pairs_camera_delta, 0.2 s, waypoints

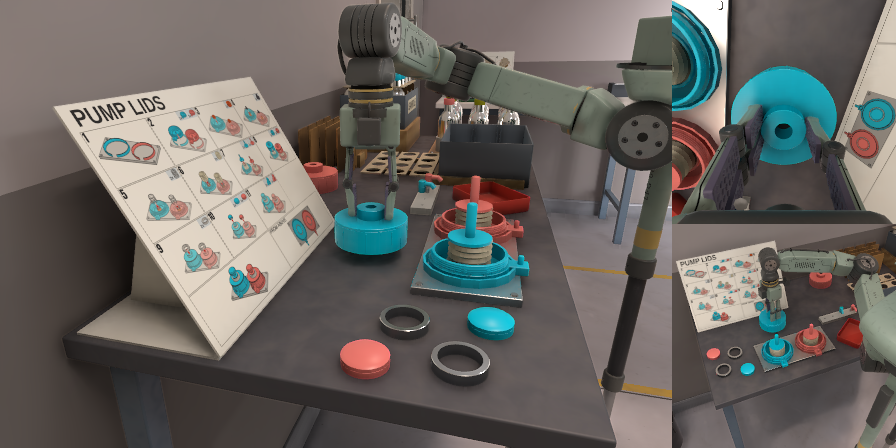R 53 -31 734, 3 94 35, -99 -2 13, 42. Base. Camera 315, -2 -94 -35

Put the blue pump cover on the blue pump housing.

position x=+0 y=-1 z=-1 rotation rx=-0.3 ry=-11.3 rz=-4.2 grip=-4 | base forward=+0 left=+0 turn_left=+0.0
